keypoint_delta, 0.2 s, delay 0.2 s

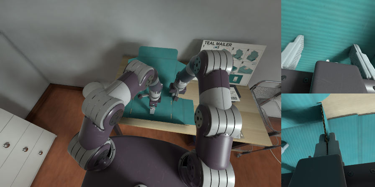R 229 721 465, 2 99 14, 99 0 -13, 7. L 83 779 411, 0 100 0, -13 0 -99, 93. Base. Camera 1534, 0 83 55, 100 0 0

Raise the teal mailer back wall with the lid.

R495521467509500503496500505 L499507500500500494500502503 B500500500
